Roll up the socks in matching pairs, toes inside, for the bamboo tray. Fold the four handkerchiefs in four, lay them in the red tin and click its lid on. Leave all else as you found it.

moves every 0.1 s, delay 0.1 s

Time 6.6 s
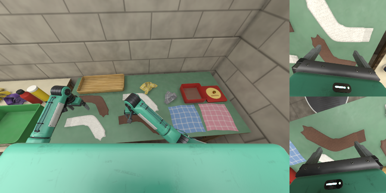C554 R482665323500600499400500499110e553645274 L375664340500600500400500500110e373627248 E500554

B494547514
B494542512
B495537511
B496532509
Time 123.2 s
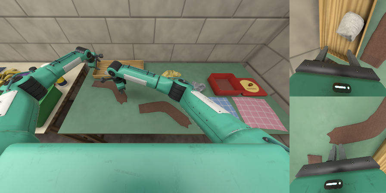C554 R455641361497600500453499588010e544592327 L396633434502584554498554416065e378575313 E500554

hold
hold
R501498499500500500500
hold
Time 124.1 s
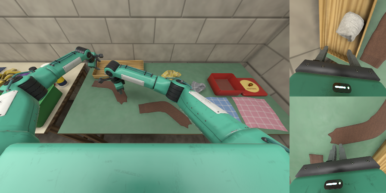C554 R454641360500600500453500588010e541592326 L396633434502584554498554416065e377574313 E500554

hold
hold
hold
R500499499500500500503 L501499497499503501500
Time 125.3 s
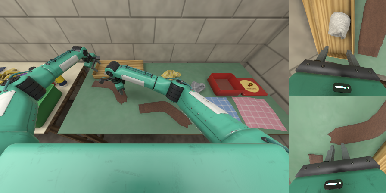C554 R455642361500600500453500588027e541592326 L395634428510590543471544415062e377574312 E500554

R500501498500500500503 L498500487494516503497
R500501498 L498500487494516504500
R500501499501500500503 L498500486494516504500
R501501499 L498500486493516504500
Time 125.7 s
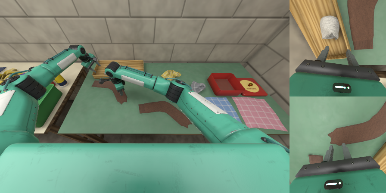C554 R454643361501600500453501588033e541592326 L394634423514594532450535421059e377573313 E500554

R501501499500500501504 L498500486493517504500
R501502499 L499500487493516504500
R501502499500500500503 L498501487493516503497e511495509
R500501499 L498501488494515503500
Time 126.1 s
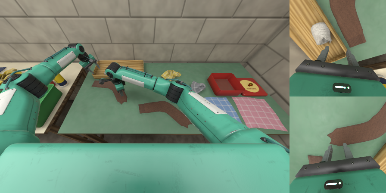C554 R454644361500600500453500588040e541593326 L393635418515597519431524432059e378572314 E500554

R500501499 L497500488495515504500
R501501499 L498502488496516504500
R501502499500500500503 L498504489497517504500
R501503499 L498507489498517505500
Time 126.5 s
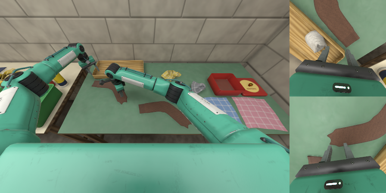C554 R454645361500600500452500588043e541593325 L391637413513599509416516449056e380571316 E500554

R500503499 L498509488499518505497
R500503499 L498510488499519505500
R500504499500500500504 L497512489499519505500
R501504499 L498513490499518505500
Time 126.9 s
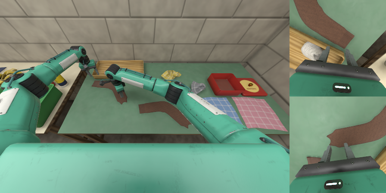C554 R454647361500600500452500588047e540594325 L390641409508600504404508474053e379572315 E500554

R501504499 L498513490499517504500
R501503499 L498511490499515504500
R501503499500500500503 L498510491499513504497e503502503
R500502499 L500507493499511503500
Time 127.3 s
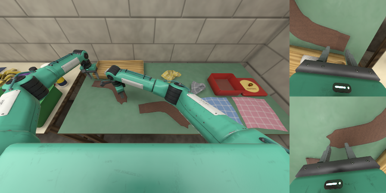C554 R454649361500600500453501588047e540595324 L389646406503600501400503495053e378574313 E500554

L500504495499508502500
hold
L501499498500501500500
hold
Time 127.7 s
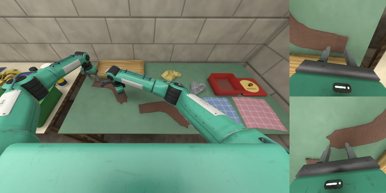C554 R453649361500600500453501588050e539595324 L388649404500600500400500507050e378575313 E500554

L501499499
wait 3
R501499498
L502498499
hold
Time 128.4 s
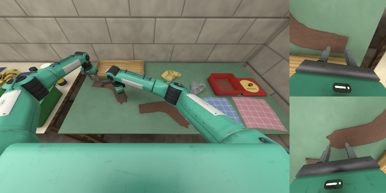C554 R453649361500600500453501588050e540595324 L388649404500600500400500507050e378575313 E500554

hold
hold
R501505499 L500504499
R500513499 L500511499
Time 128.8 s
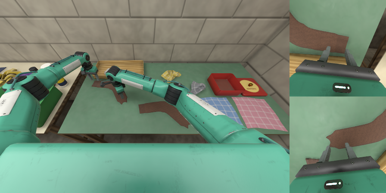C554 R453650361500600500453501588050e540595324 L389649404500600500400500507050e379575313 E500554

R500520499 L500518499
R500521500 L501519499
R500519499 L501517499
R500515499 L501513499
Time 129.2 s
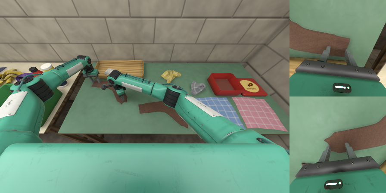C554 R453658361501600499453501588050e538598322 L389657405500600500400500507050e381578314 E500554

R501507499
L501501499
L501498499
R501499499
hold
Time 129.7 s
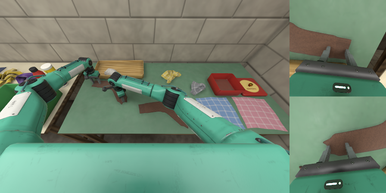C554 R453661361500600500453501588050e537600321 L388660405500600500400500507050e383580315 E500554

R501500499 L501500498
R501502499 L501501498
R501503499 L501502499
R501502499 L501502499
R501502499
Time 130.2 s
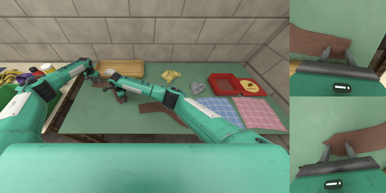C554 R453662361500600500453501588050e537600321 L388661405500600500400500507050e383581315 E500554

L501502499
R501503499
R501503499500500500495 L501502498500500500495
R500502500 L502503498
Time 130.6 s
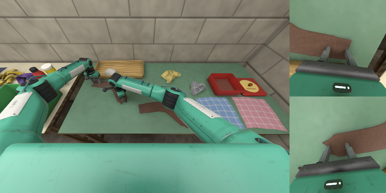C554 R453662361500600500453500588050e537600321 L388661405500600500400500507050e383581316 E500554

R500502501500500500490 L503502498500500500490
R500502502 L504502498
R500502502500500500496 L504502498500500500496
R500502502 L505502498
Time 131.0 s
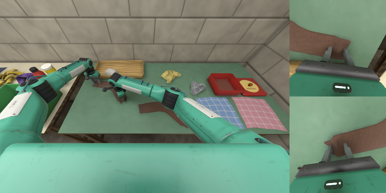C554 R452662362500600500452500588039e536600321 L389661405499600501400499506040e383581315 E500554

R500502502500500500495 L505502498500500500495
R499502502 L505502498
R500502502500500500495 L505503498499500500494
R500502502 L505502498
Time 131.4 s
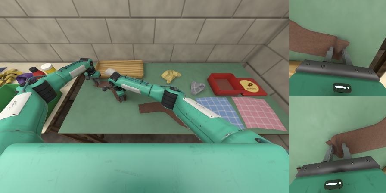C554 R451662363500600500452500588030e535599321 L390661405499600501400499506031e383581315 E500554

R500502503500500500495 L505502498500500499495
R500502503 L505502499
R500502502500501500495 L504502498500500500495
R500502502 L505503498
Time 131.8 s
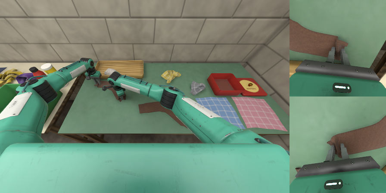C554 R451662364500600500452500588020e534599321 L391661405500600501400500506020e383581315 E500554

R500502503500500500495 L505502498500500500495
R500502503 L505502498
R500501502500500500495 L504503498499500500495
R500502502500500500495 L505503498499500500495
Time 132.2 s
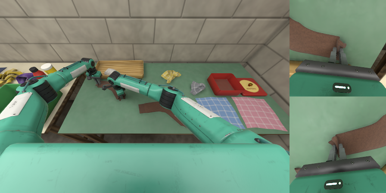C554 R450662365500600500453500588010e533598321 L392661405499600501400499506011e383581315 E500554

R500502502 L505502498
hold
R501501501
R501501500500500500490 L501503499500500499490
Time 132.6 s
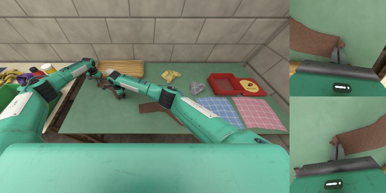C554 R450662366500600500453500588005e532598321 L393661405499600500400499506005e383581316 E500554

hold
hold
hold
hold
R502495498 L502495497
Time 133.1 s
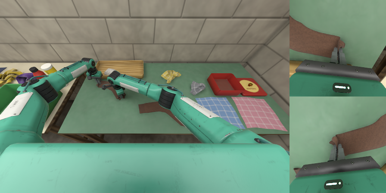C554 R450662366500600500453500588004e532598321 L393661405500600500400500506004e383581316 E500554

R503487497 L503487496
R503477495 L503478495
R504470493 L504470493
R504467492 L504466492
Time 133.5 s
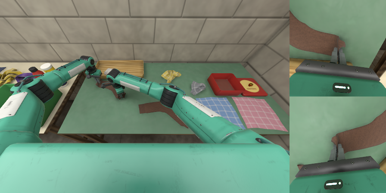C554 R451656364500600500453500588004e534597321 L394655403500600500400500506004e381579313 E500554

R505467492 L504467492
R504469492e506489507 L505469493
R505472492 L505472492
R506479492 L506478492
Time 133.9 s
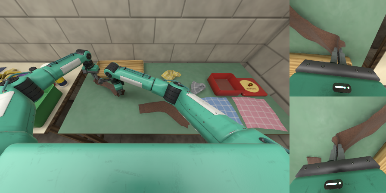C554 R452643361500600500453500588004e538594325 L396642400500600500400500506004e375574311 E500554

R506484491 L506484491e495492497
R509491491 L508491490
R512496492 L511495490
R517499492 L516497489
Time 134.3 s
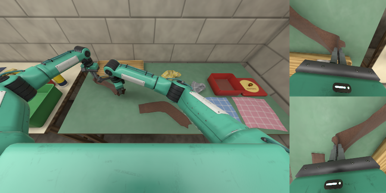C554 R455638358500600500453500588004e542593326 L399637397500600500400500506004e372570309 E500554

R521498491500499500500 L521498488500499500500
R527498490500498500500 L525498486500498500500
R531498489 L528498486500498500500
R535499489500498499500e533505500 L532498485500498500500
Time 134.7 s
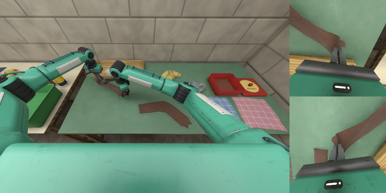C554 R465637355500600500451500587004e551596326 L408636392500600500400500505004e370571307 E500554

R537498489500498499500e536503500 L536498484500498500500
R541498489499498500500e539504498 L539498483500498500500
R544498488499497500500 L542498482500498500500
R547498488500497500500e544502494 L543498482500497500500e512501510
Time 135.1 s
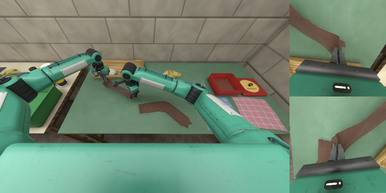C554 R480636351500600500449500586004e567598326 L423636386500600501400500502004e371572308 E500554

R548499488500497499500e549490496 L545498482500497500500
R550499488499497499500e550487495 L546497482500497500500
R552498488499497500500e550492489 L547499481499497500500
R551499488499497500500e548497484 L548499481499497500500
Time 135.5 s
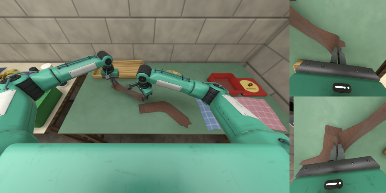C554 R501636346500600500445500583004e587596324 L441635379500600500400500497004e376573312 E500554

R552498488500497500500e548496481 L549498482500496500500
R552499488500497499500e547495479 L548498482500496500500
R551499489500497499500e545493477 L547499482500497500500
R550499490499496500500e545491474 L547499483500497500500
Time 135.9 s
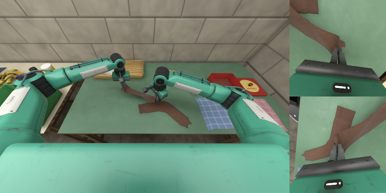C554 R522636342500600500441500581004e608594316 L461635372500600500400500492004e384575318 E500554

R549499490499496500500 L546499483500497500500
R546499490500497499500 L543498484500497500500
R545499490500497499500 L541499484500497499500
R542498491 L539499485501497499500
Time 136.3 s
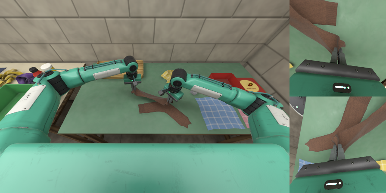C554 R542636338500600500437500578004e626590304 L480635366499600500401499488004e396577324 E500554

R539498491500498500500 L536499486501497500500
R536499491500497500500 L533498488500498500500
R532499493 L530499489500498500500e526501508
R528499494500498499500 L526499490500498500500
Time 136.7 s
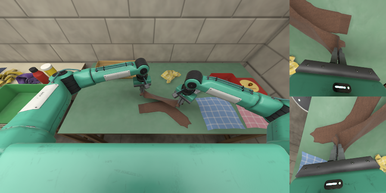C554 R559636335500600500434500575004e639585292 L496635361500600500401500484004e407580328 E500554

R523499495 L521499491
R518499495500499499500 L516499493500499499500
R513499496500499500500e508491490 L512499494500499499500
R506499497500499500500 L506499497
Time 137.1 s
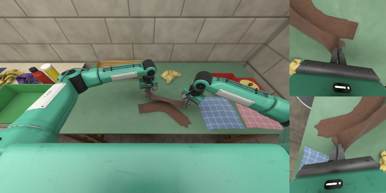C554 R568636334500600500433500574004e646581284 L504635358500600500402500482004e415580330 E500554

hold
R499499499
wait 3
R498499499 L498499499
L497500499
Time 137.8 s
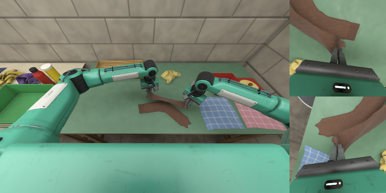C554 R570636333500600500433500574004e647580282 L506635357500600500402500482004e417581330 E500554

hold
R498499499
hold
hold
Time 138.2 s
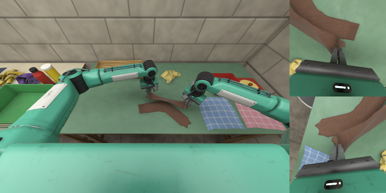C554 R569636333500600500433500574004e647580283 L505635357500600500402500482004e416581330 E500554

hold
R499504496 L498503496
R498509493 L497507493
R497513490 L495512491
R497515489 L495514490
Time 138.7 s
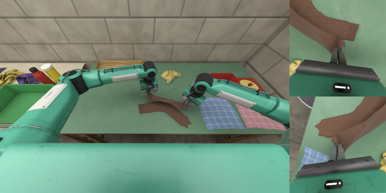C554 R569638332500600500433500574004e647581282 L505637356500600500402500482004e416582330 E500554

R497516488 L495515489
R496517487 L495515489
R496516488 L495515489
R496514489 L495514489
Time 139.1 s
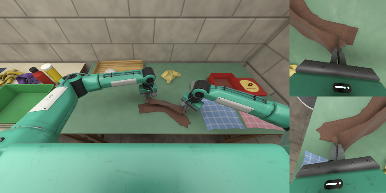C554 R568645327500600500433500574004e647583280 L503644352500600500402500482004e414586328 E500554

R496513489 L495514488
R495513489 L495514489
R495513489 L496513489e498504498
R496514490 L496513489
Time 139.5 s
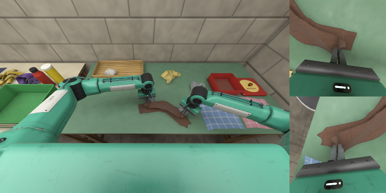C554 R566651323500600500433500574004e647586278 L501650348500600500402500482004e412589326 E500554

R496515490 L496515489
R496516489 L495516489
R496514490 L496514490
R497511492 L497511493
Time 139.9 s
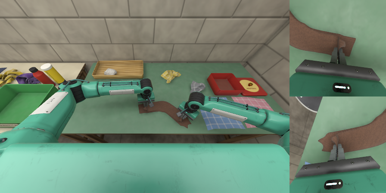C554 R565658319500600500433500574004e647589277 L500656343500600500402500482004e410592324 E500554

R498506495 L498506495
hold
L499499499
hold
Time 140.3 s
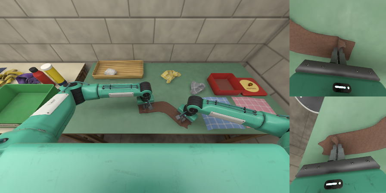C554 R564661317500600500433500574004e646590276 L499660342500600500402500482004e409594323 E500554

hold
R501499498500500500510 L498499499500500500510
R502499497500500500515 L496499499500500500515
R502499496 L495499499
R502499496500500500507 L494500499500500500507
R502499496 L494500498
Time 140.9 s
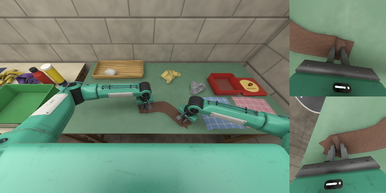C554 R565661316500600500433500574019e647589275 L498660341500600500402500482019e408594323 E500554

R502499496500500500508 L495499498500500500508
R502499496 L496499498
R502499496500500500507 L495499499501500500507
R502499496 L495499498
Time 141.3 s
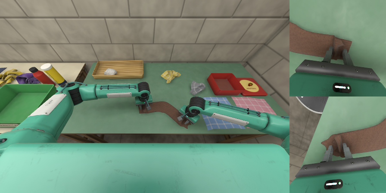C554 R566661315500600500433500574034e648589274 L496660341500600500402500482034e407594323 E500554

R502499496500500500508 L495499498500500500508
R502499496 L495499498
R502499496500500500507 L494499499500499500507
R502499496 L495500499
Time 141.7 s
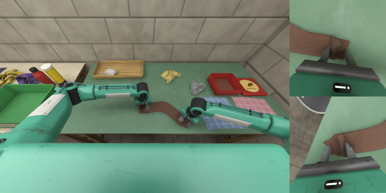C554 R568661314500600500433500574049e649588272 L495660341500600500402500482049e405594322 E500554

R502499496 L495500499500500500500
hold
hold
hold
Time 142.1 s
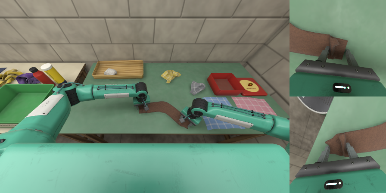C554 R569661313500600500433500574056e650587271 L493660341500600500402500482056e403594321 E500554

hold
L502499499
L504499499
L505499500
L505499500
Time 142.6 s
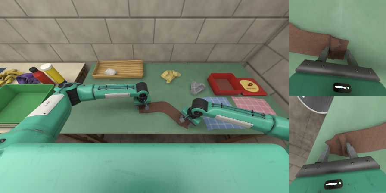C554 R569661313500600500433500574056e650587271 L494660341500600500402500482056e404594322 E500554

L503499500
hold
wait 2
L499500499
L499501499
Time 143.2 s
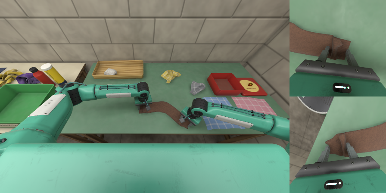C554 R569661313500600500433500574056e650587271 L496660341500600500402500482056e406594322 E500554

L499502499
L499503499
L499503499
L499503499
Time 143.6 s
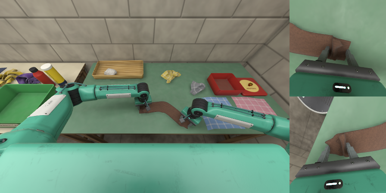C554 R569661313500600500433500574056e650587271 L496661341500600500402500482056e406594322 E500554

hold
hold
L500502499500500500495
L501502499
L501502499500500501494
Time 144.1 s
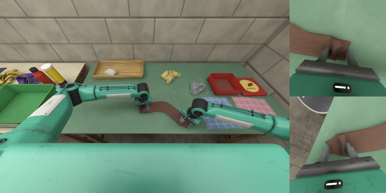C554 R569661313500600500433500574056e650587271 L496661341500600500402500482052e406595322 E500554

L501502499
L501502499500500501495
L502502499
L502502500499500500495
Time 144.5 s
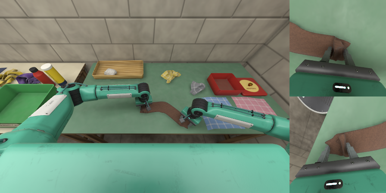C554 R569661313500600500433500574056e650587271 L497661341500600501402500482041e407595322 E500554

L503502500
L502502499500500500496
L502502499
L502502499500500501495
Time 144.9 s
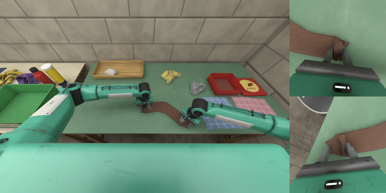C554 R569661313500600500433500574056e650587271 L498661342500600500402500482032e408595323 E500554

L502502499
L502502499500500500495
L502502499
L502502499500500500495
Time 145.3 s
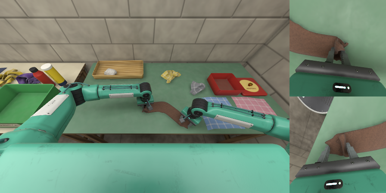C554 R569661313500600500433500574056e650587271 L499661342500600500402500482021e409595323 E500554

L503502499
L502502499500499500492
L502503499500500500492
L501502499500500500495
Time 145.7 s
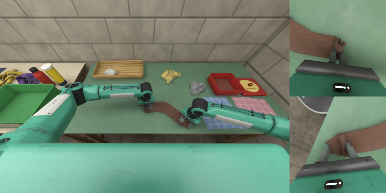C554 R569661313500600500433500574056e650587271 L500661342500600500402500482010e410595323 E500554

L501502499499500500495
hold
hold
hold
